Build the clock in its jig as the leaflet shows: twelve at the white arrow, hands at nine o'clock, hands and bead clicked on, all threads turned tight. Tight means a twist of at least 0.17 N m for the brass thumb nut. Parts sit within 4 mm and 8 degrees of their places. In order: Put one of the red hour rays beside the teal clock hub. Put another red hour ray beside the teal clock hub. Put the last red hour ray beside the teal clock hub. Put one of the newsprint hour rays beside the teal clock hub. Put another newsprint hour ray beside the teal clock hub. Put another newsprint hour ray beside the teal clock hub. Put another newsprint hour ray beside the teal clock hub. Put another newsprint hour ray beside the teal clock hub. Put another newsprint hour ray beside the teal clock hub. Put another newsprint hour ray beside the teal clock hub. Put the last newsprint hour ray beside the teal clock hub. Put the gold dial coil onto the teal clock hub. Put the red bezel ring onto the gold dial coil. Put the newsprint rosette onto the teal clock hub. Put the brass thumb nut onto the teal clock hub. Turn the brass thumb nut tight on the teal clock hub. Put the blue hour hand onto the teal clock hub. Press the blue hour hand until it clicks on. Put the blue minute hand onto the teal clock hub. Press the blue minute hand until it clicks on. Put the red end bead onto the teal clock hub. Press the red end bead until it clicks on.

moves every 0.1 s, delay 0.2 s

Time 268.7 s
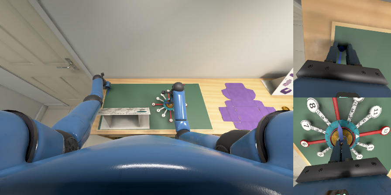C562 R553697342500600500502500600007e552650263 L402714395502596529600500493028e424625309 E500562

hold
R500505500
R500509500
R500513499
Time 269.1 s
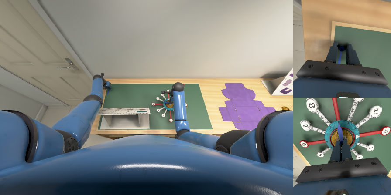C562 R553697343500600500502500600008e552650263 L402714395502596529600500493028e424625309 E500562

R500516499
R500517499
R500515500
R500511500 L501502503
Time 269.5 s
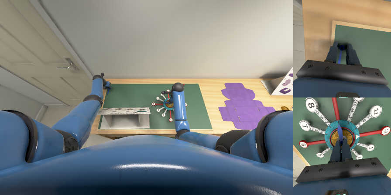C562 R553698344500600501503499600008e552650265 L402714396502595530600500493028e424625310 E500562

R500506500
R500503500
R500501500
hold
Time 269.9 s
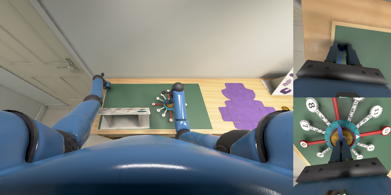C562 R553698343500600500503500600008e552650264 L402714395502596529600500493028e424625309 E500562

R499500500
hold
hold
R500500500500500500520 L500500500500500500472
hold
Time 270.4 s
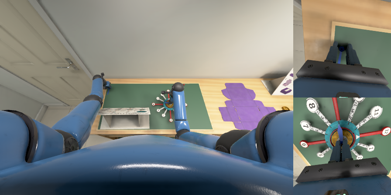C562 R552698342500600500502500600007e552650263 L402714395502596529600500493028e424625309 E500562

hold
hold
hold
hold
R500499500 L500498500
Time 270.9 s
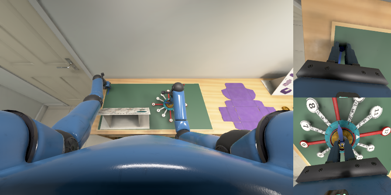C562 R552698342500600500502500600024e552650263 L402714395502596529600500493016e424625309 E500562

R500490500 L500489500
R501479500 L503479499500501500500
R501474501501501500500 L515476496497508501500
R504474504501503500500 L529479493494516502500
